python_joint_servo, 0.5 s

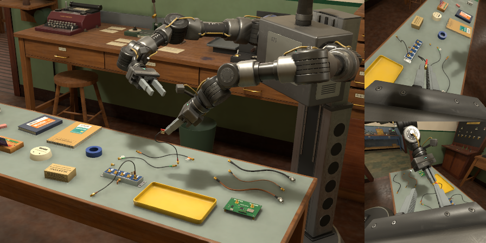R joints 97 15 -119 54 16 61 83, 675 10 252, -15 93 -33, 94 24 26, 44. L joints 107 34 -115 96 -33 -7 115, 692 156 171, 57 -42 -71, -60 -80 -1, 7. Torso joints 662. Camera 1331 1506 849, -42 -82 -40, -89 45 2
right.servo_j([1.698, 0.266, -2.071, 0.940, 0.277, 1.058, 1.452])
right.gripper.move(0.044)
left.servo_j([1.876, 0.600, -2.008, 1.672, -0.578, -0.123, 2.012])
left.gripper.move(0.007)
torso.move(0.662)

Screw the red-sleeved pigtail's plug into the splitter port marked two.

left.servo_j([1.779, 0.746, -1.986, 1.695, -0.292, 0.028, 1.596])
left.gripper.move(0.000)
